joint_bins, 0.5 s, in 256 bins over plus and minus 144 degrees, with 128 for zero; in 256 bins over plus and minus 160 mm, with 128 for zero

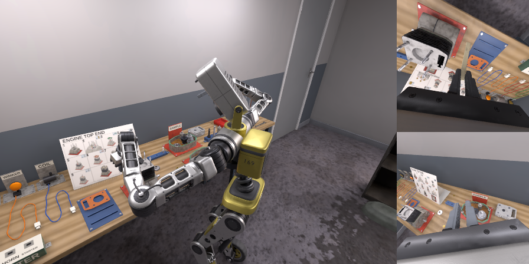R joints 68 100 -32 128 -85 64 25, 404 -347 449, 80 17 -57, 20 -98 -1, 14. L joints 63 65 -49 111 -105 89 -152, 476 301 252, 36 -9 -93, 21 98 -1, 11. Torso joints 414. Base. Camera -201 860 893, 40 -79 -47, -88 -47 4

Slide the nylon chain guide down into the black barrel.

128 128 128 128 128 128 128 31 131 123 127 128 128 131 128 1 128 128 128 128
